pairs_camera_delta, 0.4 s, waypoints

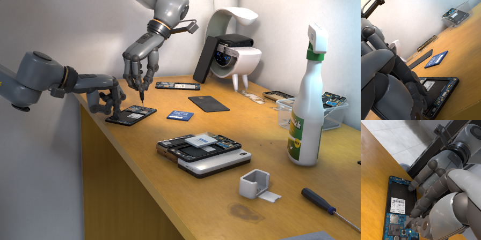R -98 -89 1189, -4 94 34, -78 18 -59, 0, tips 17 38 123, 24 53 124, 6 56 124, -14 43 56. L -156 -18 1146, 39 77 50, -79 56 -24, 0, tips 23 -44 81, 23 -39 120, 6 -44 75, -13 -40 67. Base. Camera 377, 4 -95 -32

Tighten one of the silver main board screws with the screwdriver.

R: position x=+2 y=+1 z=-1 rotation rx=-0.3 ry=-18.4 rz=-6.6 thumb thumb_x=+1 thumb_y=+22 thumb_z=-9 index index_x=+0 index_y=-7 index_z=-3 middle middle_x=+0 middle_y=-16 middle_z=-9 ring ring_x=+0 ring_y=+0 ring_z=+0 | L: position x=-1 y=+6 z=+4 rotation rx=+0.2 ry=-0.2 rz=+0.5 thumb thumb_x=+0 thumb_y=+0 thumb_z=-1 index index_x=+0 index_y=+4 index_z=-2 middle middle_x=+0 middle_y=+0 middle_z=+1 ring ring_x=+0 ring_y=+0 ring_z=+0 | base forward=+0 left=+0 turn_left=+0.0
